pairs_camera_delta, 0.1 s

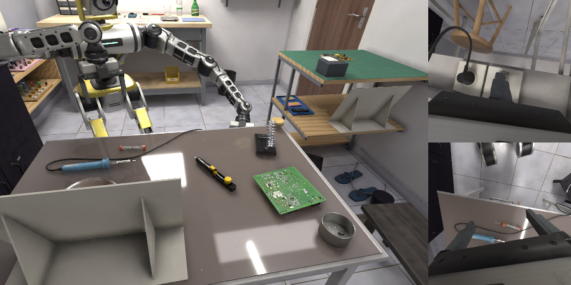R -378 -164 846, -3 82 57, 83 -30 48, 110. L 111 22 1056, -16 88 -45, 99 12 -11, 0. Base. Camera 1242, 3 -82 -57

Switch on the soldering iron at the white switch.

R: position x=+0 y=+0 z=+0 | L: position x=-2 y=-8 z=+9 rotation rx=-0.1 ry=+0.1 rz=+0.0
